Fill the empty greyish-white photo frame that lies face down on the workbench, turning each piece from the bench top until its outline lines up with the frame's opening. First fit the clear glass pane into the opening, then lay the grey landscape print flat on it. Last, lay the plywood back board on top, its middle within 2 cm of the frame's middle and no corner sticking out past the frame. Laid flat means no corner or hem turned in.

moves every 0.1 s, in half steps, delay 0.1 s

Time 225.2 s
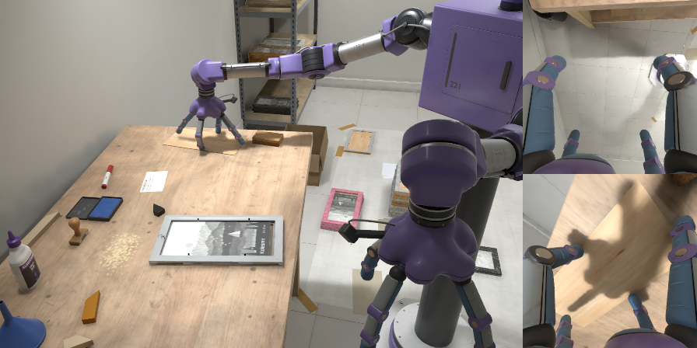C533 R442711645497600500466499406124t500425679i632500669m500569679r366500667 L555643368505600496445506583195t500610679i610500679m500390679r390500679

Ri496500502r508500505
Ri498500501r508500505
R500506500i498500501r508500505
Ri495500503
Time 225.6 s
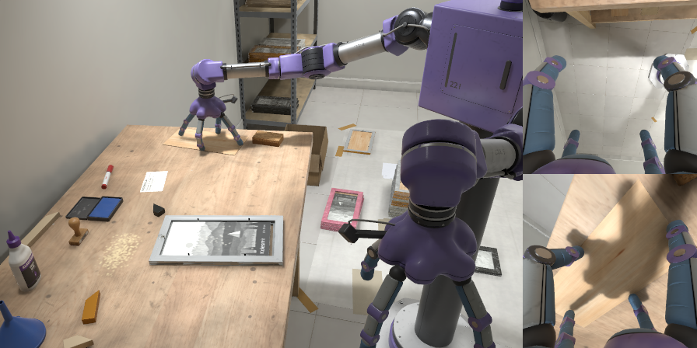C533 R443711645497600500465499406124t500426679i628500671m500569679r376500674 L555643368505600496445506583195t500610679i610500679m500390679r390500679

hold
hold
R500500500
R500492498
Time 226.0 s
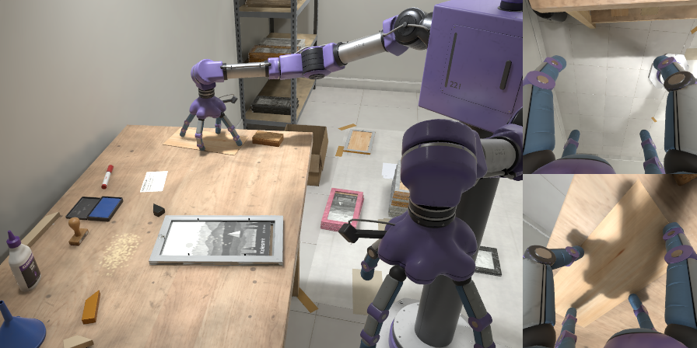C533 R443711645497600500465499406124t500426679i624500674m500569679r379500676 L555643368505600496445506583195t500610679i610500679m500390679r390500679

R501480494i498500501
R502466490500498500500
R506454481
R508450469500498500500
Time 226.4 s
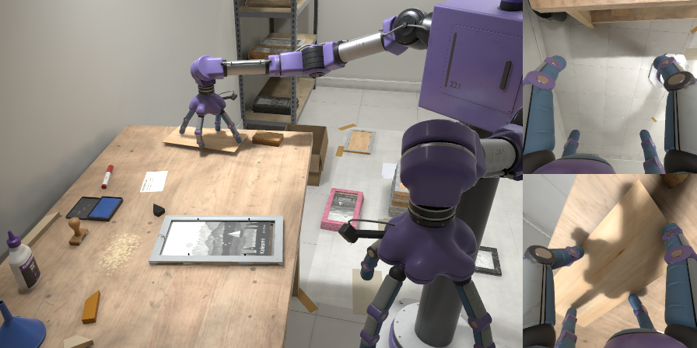C533 R443705643497600500466499406124t500426679i622500675m500569679r379500676 L555643368505600496445506583195t500610679i610500679m500390679r390500679

R509448461500498500500
R511454453
R516470436498496498500
R519484418498494498500
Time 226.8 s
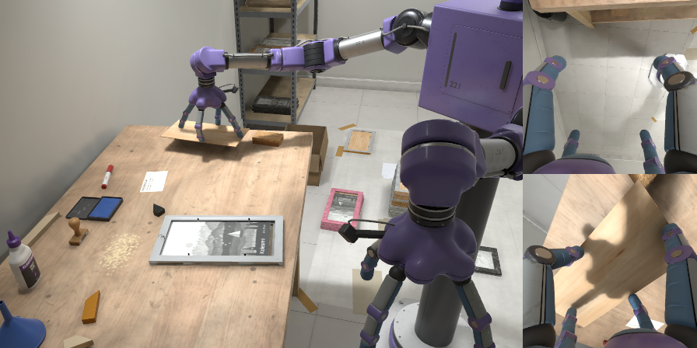C533 R446695633497600500468499405124t500426679i622500675m500569679r379500676 L555643368505600496445506583195t500610679i610500679m500390679r390500679

R522494404498494500500
R523500399500494500500
R523500400500494500500
R523500399498494498500
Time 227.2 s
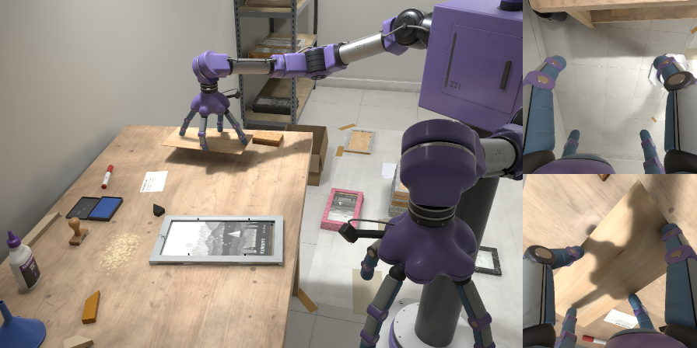C533 R450695612497600500472499404124t500426679i622500675m500569679r379500676 L555643368505600496445506583195t500610679i610500679m500390679r390500679

R525500401498494498500
R523500399500494500500
R523500399500494500500
R523500399500494500500
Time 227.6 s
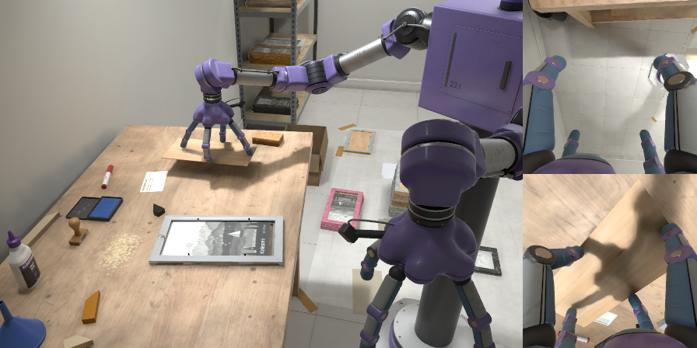C533 R455695591497600500476499403124t500426679i622500675m500569679r379500676 L555643368505600496445506583195t500610679i610500679m500390679r390500679

R523500400498494500500
R525500401500494498500
R523500399500494498500
R523500399500494500500
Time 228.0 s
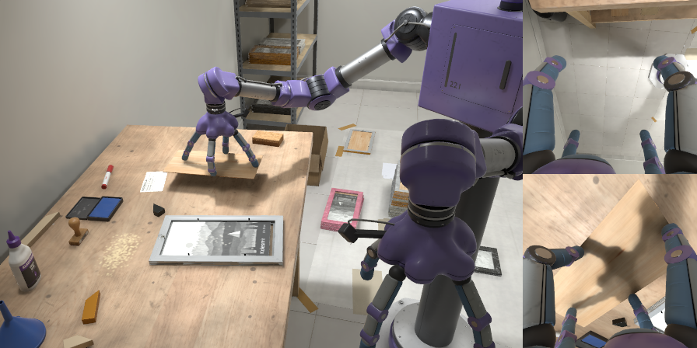C533 R459695569498600499480499402124t500426679i622500675m500569679r379500676 L555643368505600496445506583195t500610679i610500679m500390679r390500679

R525500401500494500500
R525500399500494500500
R523500399500494500500
R523500400500494500500
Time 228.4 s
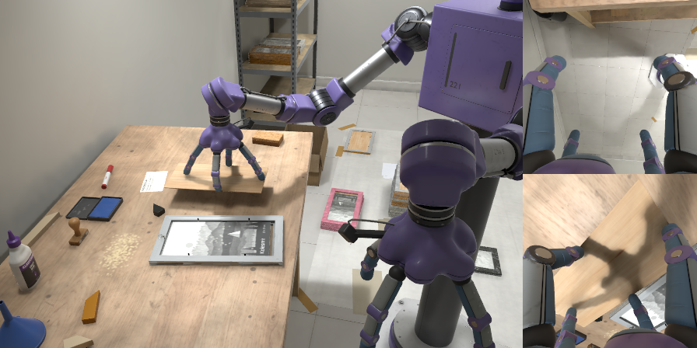C533 R464695548498600499484499401124t500426679i622500675m500569679r379500676 L555643368505600496445506583195t500610679i610500679m500390679r390500679

R525500401498494500500
R525500401500494500500
R522502404500494500500
R520500412500494502500
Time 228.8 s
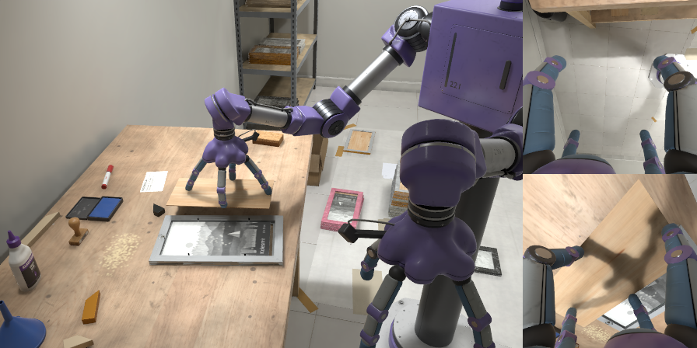C533 R469695527498600499489499401124t500426679i622500675m500569679r379500676 L555643368505600496445506583195t500610679i610500679m500390679r390500679

R518504426
R516506438498496500500
R513506443498496500500
R512506445
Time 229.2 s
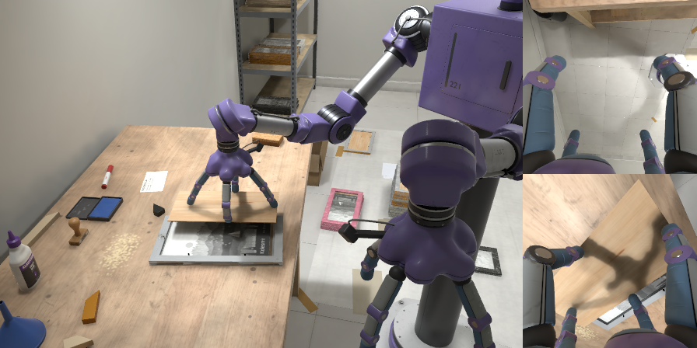C533 R472696513498600499492498400124t500426679i622500675m500569679r379500676 L555643368505600496445506583195t500610679i610500679m500390679r390500679

R514508446500496502500
R514506448
R510506457500498500500
R506504471500498500500
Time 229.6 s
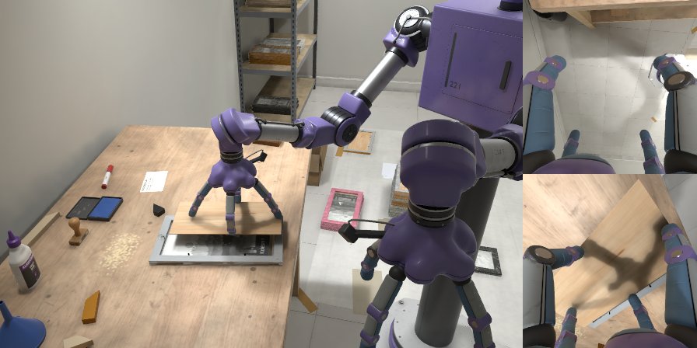C533 R474698503498600499494499400124t500426679i622500675m500569679r379500676 L555643368505600496445506583195t500610679i610500679m500390679r390500679

R503502484
hold
hold
hold
hold
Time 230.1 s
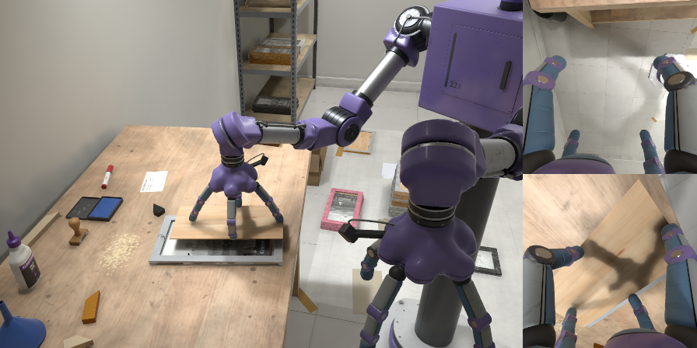C533 R475698501498600499494499400124t500426679i622500675m500569679r379500676 L555643368505600496445506583195t500610679i610500679m500390679r390500679

R489500492
R479500484
R470500476500500502500
R468502476
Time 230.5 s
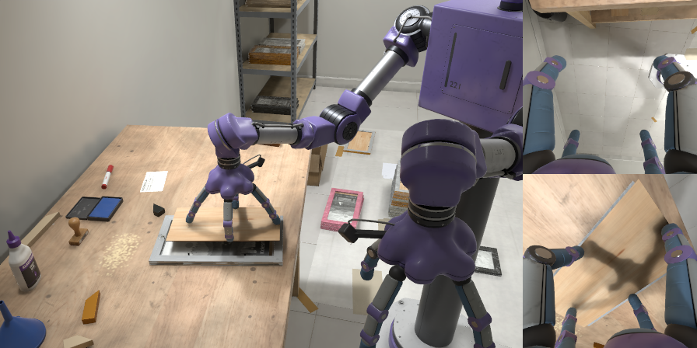C533 R471698498498600499494499400124t500426679i622500675m500569679r379500676 L555643368505600496445506583195t500610679i610500679m500390679r390500679

R475510481
R486518489
R495522495
R498520498
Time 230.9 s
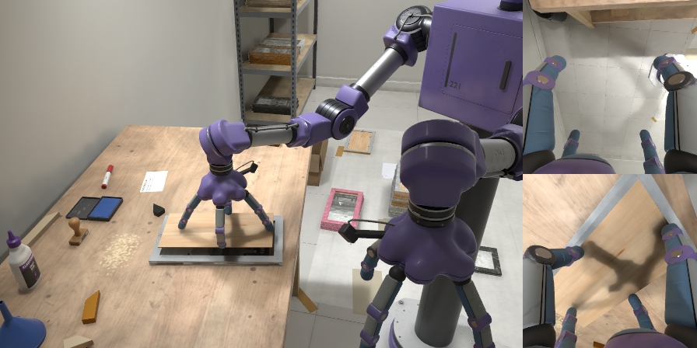C533 R467701495497600499494499400124t500426679i622500675m500569679r379500676 L555643368505600496445506583195t500610679i610500679m500390679r390500679

R500512500
hold
hold
hold
R500502500
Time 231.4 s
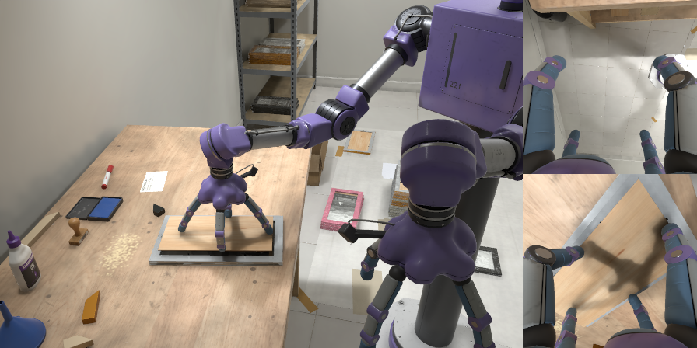C533 R467703495497600498494498400124t500426679i622500675m500569679r379500676 L555643368505600496445506583195t500610679i610500679m500390679r390500679

R500506500502502500500
R500508500
R500510498
R500510500
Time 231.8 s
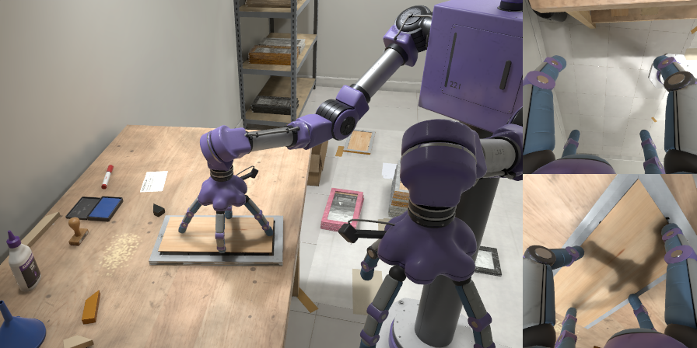C533 R467705495497600499494499400124t500426679i622500675m500569679r379500676 L555643368505600496445506583195t500610679i610500679m500390679r390500679

R500510500
R498510500
hold
hold
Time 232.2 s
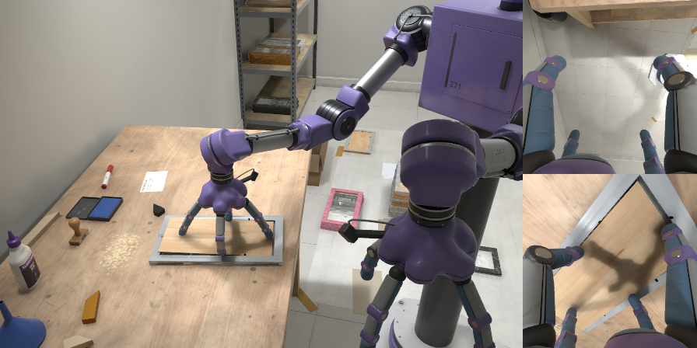C533 R467706495497600499494499400124t500426679i622500675m500569679r379500676 L555643368505600496445506583195t500610679i610500679m500390679r390500679

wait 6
R504500501
R508500501
R508500500
R506500499
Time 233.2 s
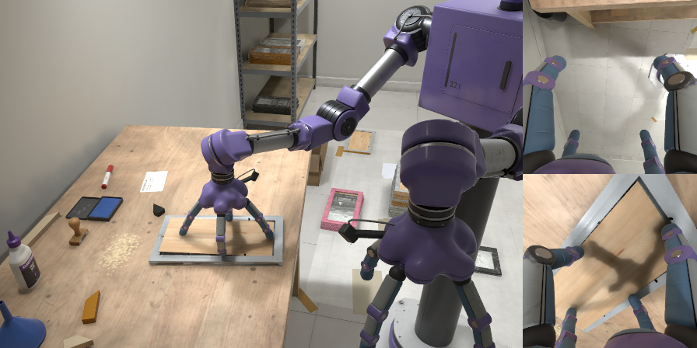C533 R468706495497600499494499400124t500426679i622500675m500569679r379500676 L555643368505600496445506583195t500610679i610500679m500390679r390500679

hold
R500500500
hold
hold
hold
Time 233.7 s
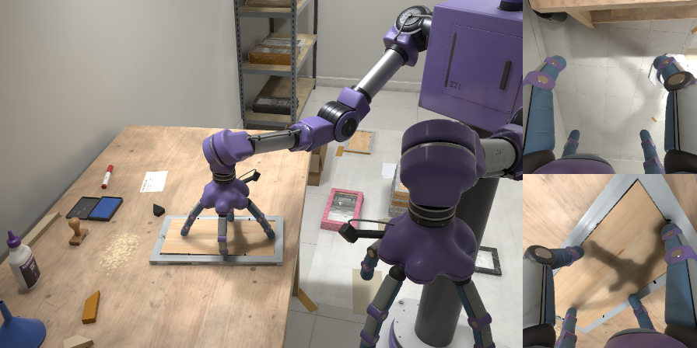C533 R469707495497600499494499400124t500426679i622500675m500569679r379500676 L555643368505600496445506583195t500610679i610500679m500390679r390500679

Rt500512499i501500499m500482497r498500498
Rt500503500i511500493m500496500r488500493
Rt500492500i520500487m500512500r480500487
Rt500488500i520500486m500518500r480500486
Rt500487500i513500490m500519500r486500489
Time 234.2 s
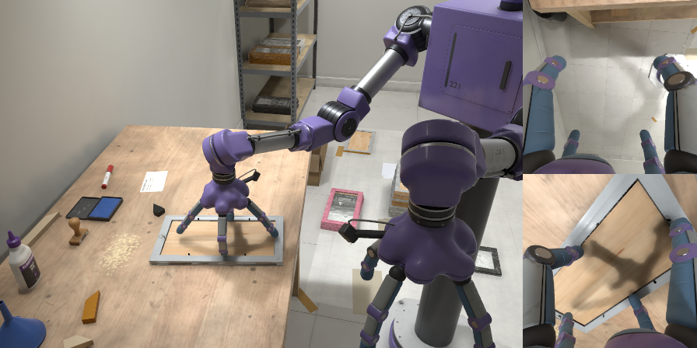C533 R469706495497600499494499400138t500419679i639500664m500577679r362500664 L555643368505600496445506583195t500610679i610500679m500390679r390500679

Rt500493500i507500494m500512499r493500494
Rt500498500m500503499r496500497
hold
Rm500499500
hold
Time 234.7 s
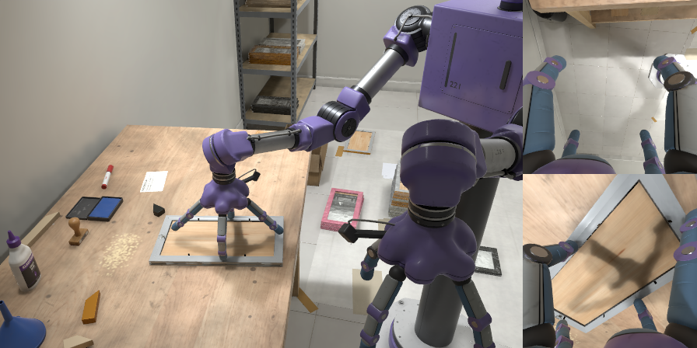C533 R469706495497600499494499400154t500413679i646500658m500587679r355500659 L555643368505600496445506583195t500610679i610500679m500390679r390500679

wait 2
R500488500
R500474502
R501460506
R505452517
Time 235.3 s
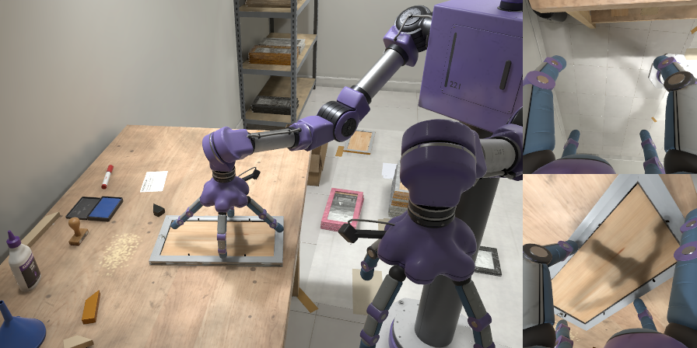C533 R469703495497600499494499400154t500413679i646500658m500587679r355500659 L555643368505600496445506583195t500610679i610500679m500390679r390500679

R515454541498500502500
R523460563495500507500
R530466579494500511500
R531466585494500511500
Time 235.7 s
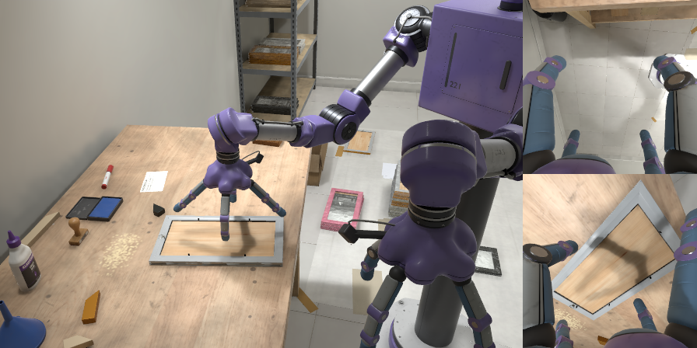C533 R472694505492600496494496400154t500413679i646500658m500587679r355500659 L555643368505600496445506583195t500610679i610500679m500390679r390500679

R533468586494500511500
R530468587493500513500
R531468585493500513500
R531468585495500513500
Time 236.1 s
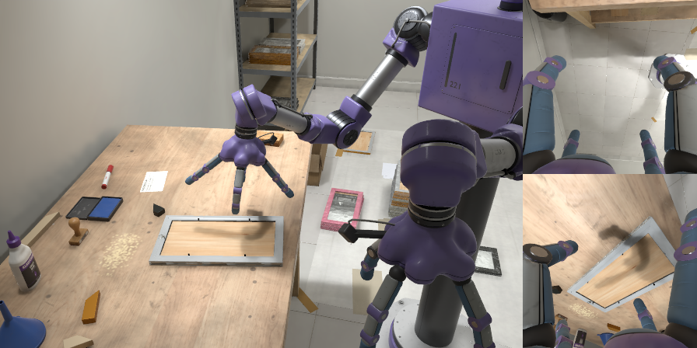C533 R479686522481598491494490401154t500413679i646500658m500587679r355500659 L555643368505600496445506583195t500610679i610500679m500390679r390500679

R531468585496500509500
R530468587499500508500
R530468587501500504500
R530470581
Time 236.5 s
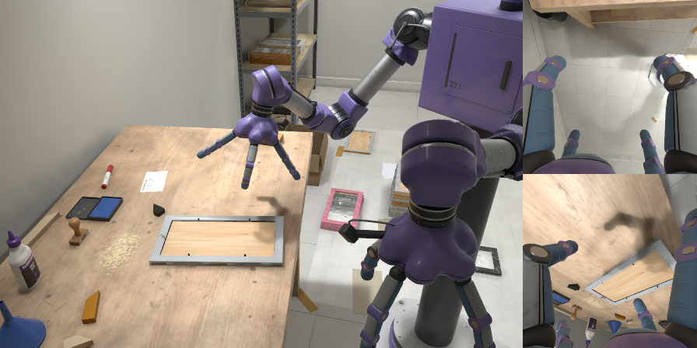C533 R485679540473596489495487401154t500413679i646500658m500587679r355500659 L555643368505600496445506583195t500610679i610500679m500390679r390500679

R522474565505500497500
R515482548505500495500
R507490526
R502498511501500496500
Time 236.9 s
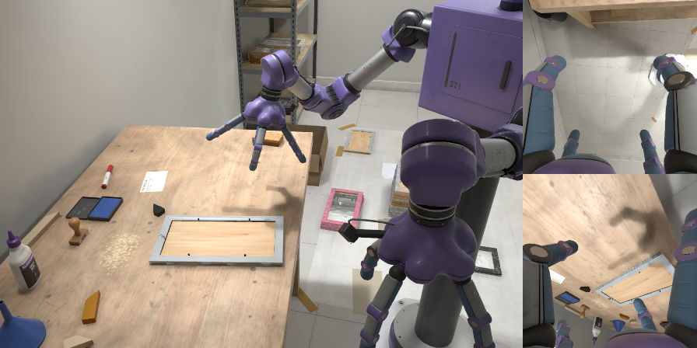C533 R490674552473596491495490401154t500413679i646500658m500587679r355500659 L555643368505600496445506583195t500610679i610500679m500390679r390500679

hold
hold
hold
hold
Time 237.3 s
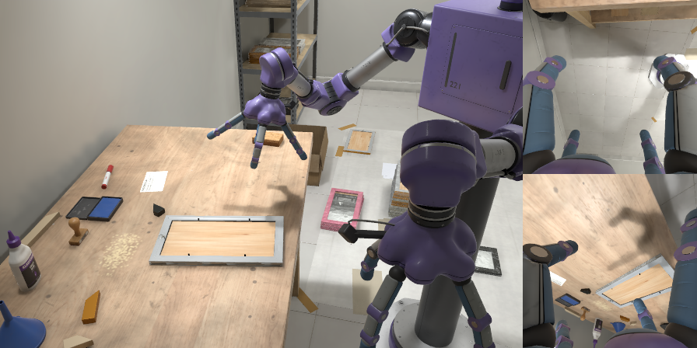C533 R490674553475596491495490401154t500413679i646500658m500587679r355500659 L555643368505600496445506583195t500610679i610500679m500390679r390500679

hold
hold
hold
hold
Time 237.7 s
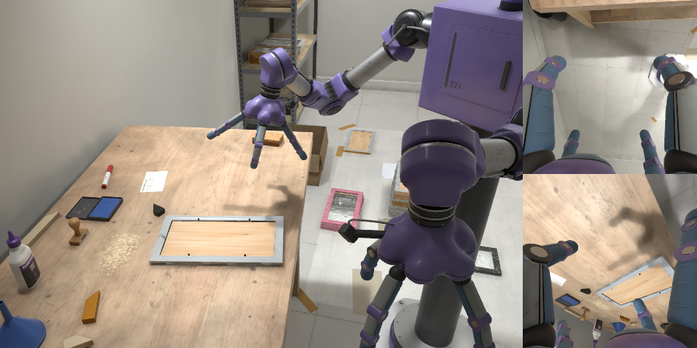C533 R490674553475596491495490401154t500413679i646500658m500587679r355500659 L555643368505600496445506583195t500610679i610500679m500390679r390500679

hold
hold
hold
hold
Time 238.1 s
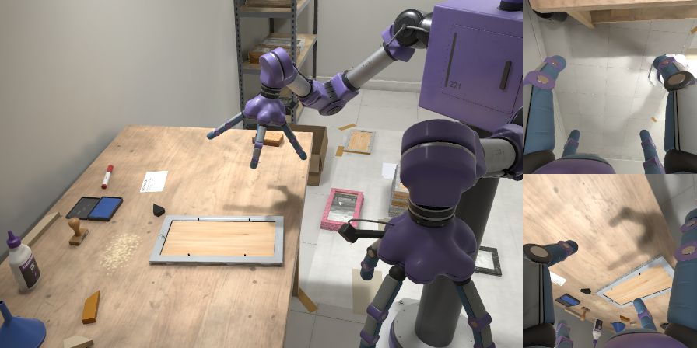C533 R490674553475596491495490401154t500413679i646500658m500587679r355500659 L555643368505600496445506583195t500610679i610500679m500390679r390500679

done
